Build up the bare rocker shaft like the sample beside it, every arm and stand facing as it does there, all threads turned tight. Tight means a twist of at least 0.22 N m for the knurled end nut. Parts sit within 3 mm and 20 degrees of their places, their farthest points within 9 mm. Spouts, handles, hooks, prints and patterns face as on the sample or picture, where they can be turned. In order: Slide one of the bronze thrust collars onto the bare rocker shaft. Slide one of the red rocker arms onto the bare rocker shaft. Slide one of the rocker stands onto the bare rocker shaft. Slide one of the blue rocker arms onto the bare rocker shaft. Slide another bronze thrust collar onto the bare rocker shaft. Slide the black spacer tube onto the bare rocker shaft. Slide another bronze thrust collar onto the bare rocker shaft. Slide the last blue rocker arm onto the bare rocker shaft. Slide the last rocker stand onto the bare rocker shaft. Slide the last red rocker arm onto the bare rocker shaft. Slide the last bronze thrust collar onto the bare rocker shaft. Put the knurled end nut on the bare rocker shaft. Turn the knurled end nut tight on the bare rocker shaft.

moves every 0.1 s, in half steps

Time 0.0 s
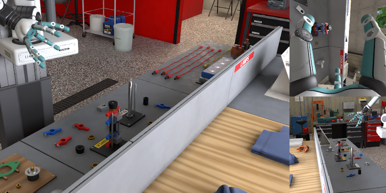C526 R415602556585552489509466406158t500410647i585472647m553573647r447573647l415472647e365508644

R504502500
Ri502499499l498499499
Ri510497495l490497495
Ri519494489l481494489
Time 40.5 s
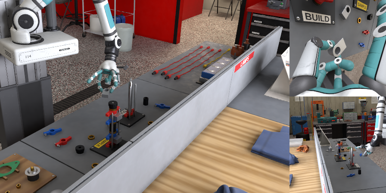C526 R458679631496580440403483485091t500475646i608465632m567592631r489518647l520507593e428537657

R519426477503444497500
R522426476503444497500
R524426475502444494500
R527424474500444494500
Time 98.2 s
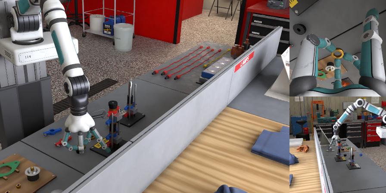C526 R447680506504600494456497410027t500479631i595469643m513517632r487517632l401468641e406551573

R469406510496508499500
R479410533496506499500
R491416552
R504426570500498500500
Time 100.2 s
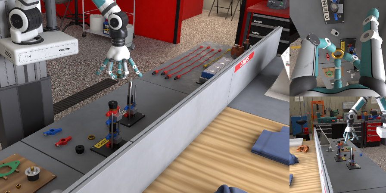C526 R477647596502600498500498400027t500479631i595469643m513517632r487517632l401468641e403518622

R557526581503482503500
R553530574502484501500
R546530564502486501500
R534524547501490503500
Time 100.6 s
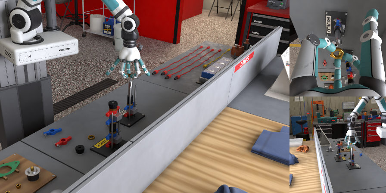C526 R487653611500600499512499401027t500478632i595469643m512517631r488517631l401468641e413523626

R521516529502494501500
R510508514
hold
Rm498498499r502498499
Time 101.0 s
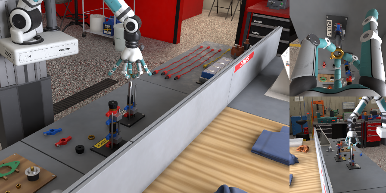C526 R489654614500600500513500401027t500478632i595469643m512517631r488517631l401468641e415524628

hold
hold
hold
R504504500
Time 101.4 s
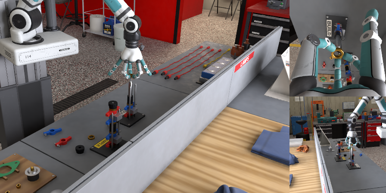C526 R489654614500600500513500401027t500478632i595469643m512517632r487517632l401468641e415524627

R505504498
hold
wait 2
Ri502499499m498497498r502497498l498499499
hold
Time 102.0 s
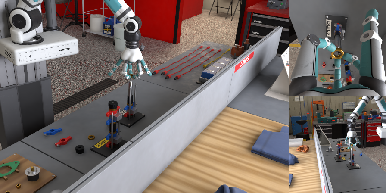C526 R489654613500600500513500401027t500478632i595469643m512517632r487517632l401468640e415524627

Rl505502503
Ri502500499l505502503
Ri502500499l505502503
Rl505502503
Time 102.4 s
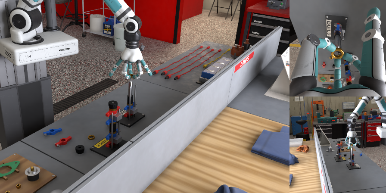C526 R489654613500600500513500401027t500478632i597469642m512517632r487517632l405469643e415524627

Ri502499499l505502503
Rl505502503
Ri502499499l505501503
Rl505501502
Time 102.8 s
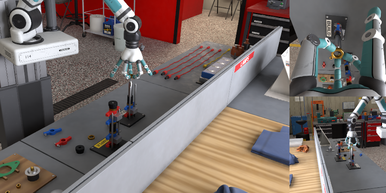C526 R489654613500600500513500401027t500478632i598468641m512517632r487517632l411471647e415524627

Rl505501502
hold
Ri506498495l519506506
R502510501499500502500i506498495l519507506
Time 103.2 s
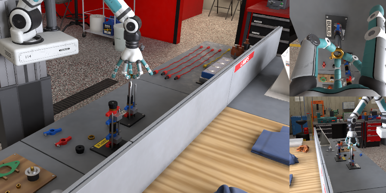C526 R489654613500600500513500401027t500478632i601467639m512517632r487517632l423475651e415524627

R502518501i506498495l519507505
R504522501i506498494l520507503
R503524499l520506502
R503524499l520506501
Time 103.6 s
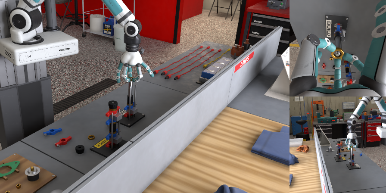C526 R489659613500600500513500401027t500478632i607465633m512517632r487517632l447483655e418526627

R503524499
R504522501
R504520501
R503518499
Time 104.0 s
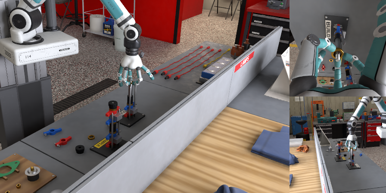C526 R489663613500600500513500401027t500478632i608465632m512517631r487517631l457486656e420528627

R503516499
R504510501
hold
hold
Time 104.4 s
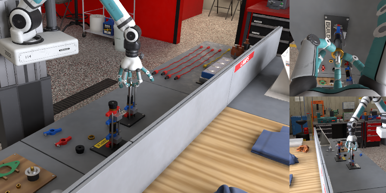C526 R489664613500600500513500401027t500478632i608465632m512517631r487517631l457486656e421529626

Rl499500498
Rl519506496
Rl519506496
Rl517505497
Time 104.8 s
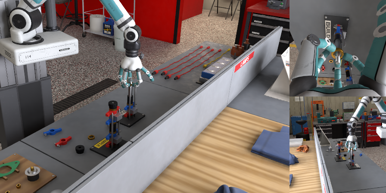C526 R489664613500600500513500401027t500479632i608465632m512517631r487517632l472491652e421529626

Rl515505496
Rl514505495
Rl514505495
Rl513504495
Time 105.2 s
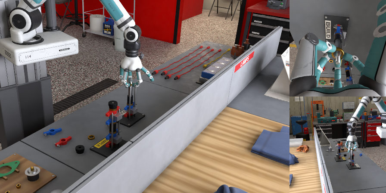C526 R489664613500600500513500401027t500480632i608465632m512517632r487518632l484495649e421529626

hold
hold
hold
Rt500479505m504506498r495506498l492498500
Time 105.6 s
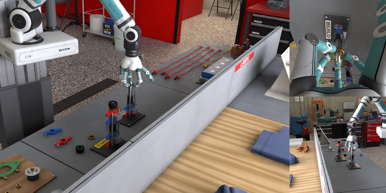C526 R489664614500600500513500401027t500479632i608465632m513518632r487518632l485495649e421529626

Rt500478506
Rt500478505m508511505r495506498l492498500
R503502499t500492501m509512506r496506497l500500498
Rt500501500m509513506r496506497l505501498
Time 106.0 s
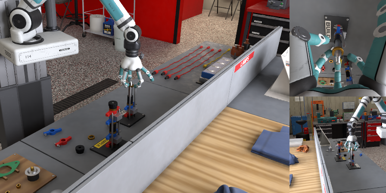C526 R489665614500600500513500401058t500456637i608465632m521530635r482525628l479493648e421529627

Rt500495505m510513505r491512506l507502498
Rt500491507m510514504r491512506l511503496
Rm510514503r492511505l513504495
R504502500m511514501r493510504l513505494
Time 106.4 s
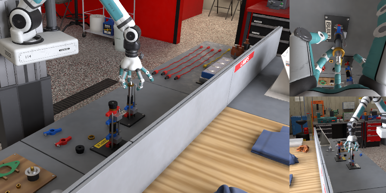C526 R489665614500600500513500401088t500448644i608465632m533546640r472538634l485495647e421529626

Rm511515500l514506494
Rm511515499r496506503l510505495
Rm510514498r497505503l508504495
Rm508511498r497505503l505504495
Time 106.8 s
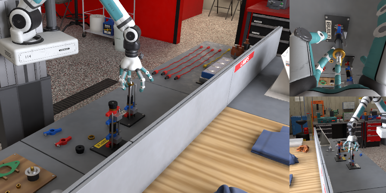C526 R488665614499600500513500401109t500448644i608465632m546563639r467546638l487496646e421529626

R507502498500500496500m506509499r497504503l501503497
R504502500498500489500m505507500l499502498
R500504500497500480500m504506500l499501498
R496506500495500473500m504506499l499501499
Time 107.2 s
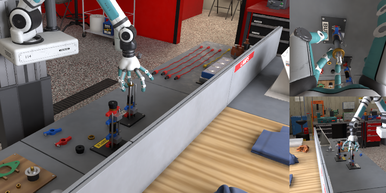C526 R489665614511599498513497401119t500448644i608465632m553572639r465549640l484496645e419527627

R494508500493500467500m504506499l499500501
R493510502494500466500m504505499l500499503
R495512502494500464500m504505499l501499502
R496512500493500463500m504505499
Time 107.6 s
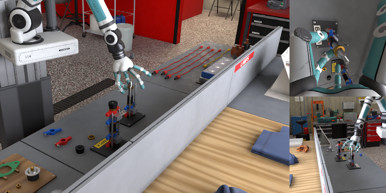C526 R487667614537593493511489401124t500448644i608465632m558579638r464549640l484495647e413523628

R496514500493500463500m504505499
R497516503494500464500m503505498
R498518506493506467500
R499520504492514469500
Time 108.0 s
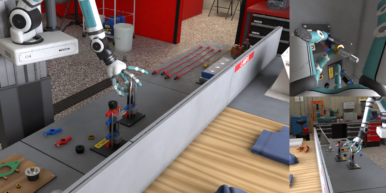C526 R487670614559580487504481402129t500448644i608465632m561584636r464549640l484495647e415524628

R500516504494522476500
R502514505496530483500
R502512505495534490500
R502512505495534492500
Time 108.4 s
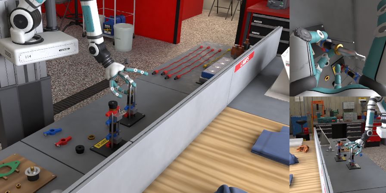C526 R487672615563572470479478405129t500448644i608465632m561584636r464549640l484495647e422529633

R502510505496528494500
R502508505499520497500
R500508504500512500500
R499506504
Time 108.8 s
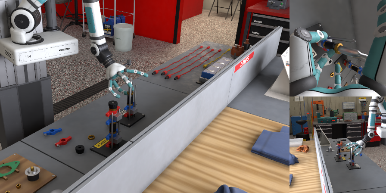C526 R486673615560570461466478408129t500448644i608465632m561584636r464549640l484495647e425531639

R497508503498502499500
R496510505
R496510505
R496506505t500498501m503503498r500500502
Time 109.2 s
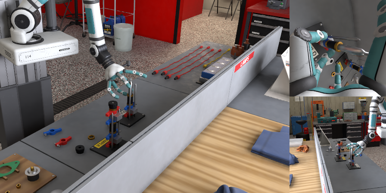C526 R484675616560569460465477409129t500448644i608465632m561584636r464549640l485495647e426532640

Rt500496502m504505498r501499504
Rt500495502m504505498r502497504
Rt500496501m503504497r501498503
Rm502503498r500500503
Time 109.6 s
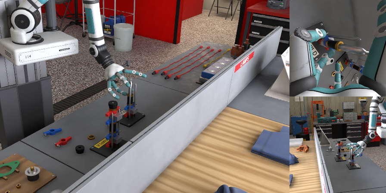C526 R484675616560569460466477409136t500442646i608465632m565590633r465547645l485495647e426532640

R501502503t500498500
R491498507r500500501
R480494514
R470494517498494506500
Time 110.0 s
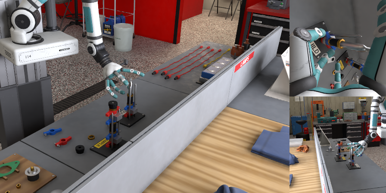C526 R481674619560570460466477409139t500441646i608465632m567592632r465548646l485495647e425531642

R465498514496488511500
R457512505492480521500
R453524493489472530500
R454530487487466536500
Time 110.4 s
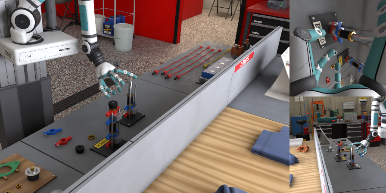C526 R470677619554577465488466407139t500441646i608465632m567592632r465548646l485495647e422529641

R455532483486464537500
R458534482488462536500
R460532481491460535500
R461530479491460535500
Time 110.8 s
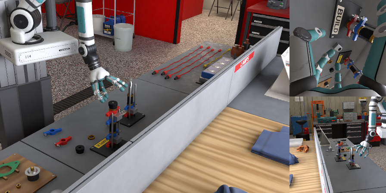C526 R460684615541587472526460412139t500441646i608465632m567592632r465548646l485495647e422529634

R462528477492458533500
R465526474494456532500
R464524471497456531500
R464522470498456529500
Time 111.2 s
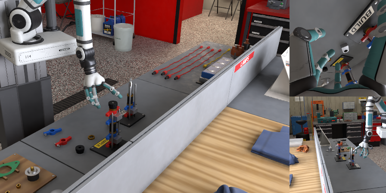C526 R451689610527594480562467429139t500441646i608465632m567592632r465548646l485495647e422530626

R466520466500454528500
R467516464503454527500
R465514463503452525500
R465510461505450521500
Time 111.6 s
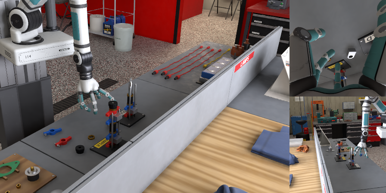C526 R442693602514598490588483456139t500441646i608465632m567592632r465548646l485495647e420531616

R468508460506450519500
R466506459506450517500
R464504461509450516500
R463504462511450515500
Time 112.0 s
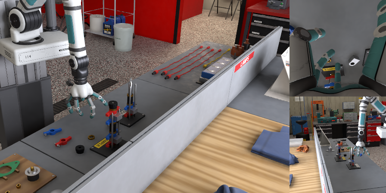C526 R434693593504600500600496493139t500441646i608465632m567592632r465548646l485495647e416531606

R460504464512450513500
R458504463514450509500
R456504464515450510500
R456506464516448508500
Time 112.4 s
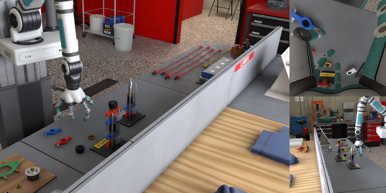C526 R423694586495599511595502531139t500441646i608465632m567592632r465548646l485495647e411533596

R453508465517448506500
R450510464519450505500
R445512464521452506500
R444514466522458504500
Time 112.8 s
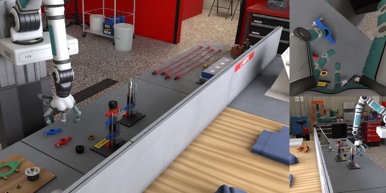C526 R411696578485596523577497564139t500441646i608465632m567592632r465548646l485495647e406537586

R447516471521464501500
R459514478515474501500
R473512486510484502500
R487508495
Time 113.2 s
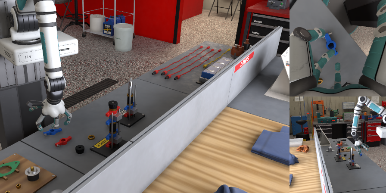C526 R402698574481593530565489575139t500441646i608465632m567592632r465548646l485495647e402541578

hold
hold
R504500500500500500500
hold
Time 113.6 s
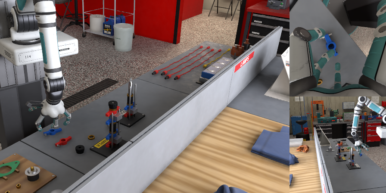C526 R402698574481593530565489575139t500441646i608465632m567592632r465548646l485495647e402542578

hold
Rl509502499
Rl516505490
Rl516505490
Rl516505489
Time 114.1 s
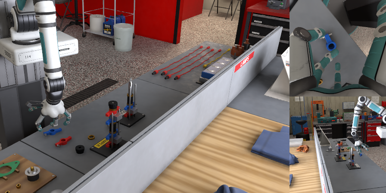C526 R402698574481593530565489575139t500441646i608465632m567592632r465548646l498499640e402542578

Rl514505487
Rl514505487
Rl512504486
Rl509503488
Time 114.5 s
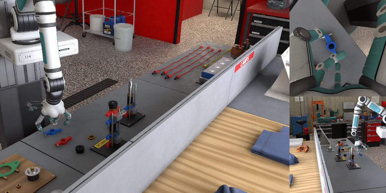C526 R402698574481593530565489575139t500441646i608465632m567592632r465548646l514505626e402542578

Rl506502490
Rl503501492
Rl502500493
Rl501500494
